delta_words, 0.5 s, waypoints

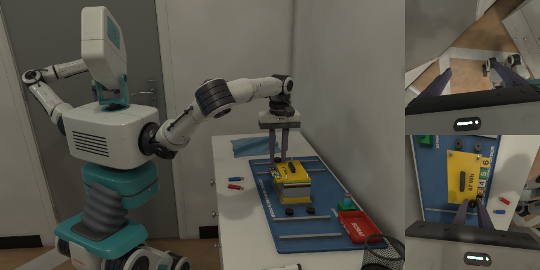R 232 495 1002, -1 100 0, -100 -1 2, 27. L -487 453 1522, 0 100 0, 86 0 -52, 128. Base. Camera 610, -2 37 93, 100 6 0

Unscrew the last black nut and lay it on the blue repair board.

R down 1 ccw 19 close 10 L left 1 B500500500
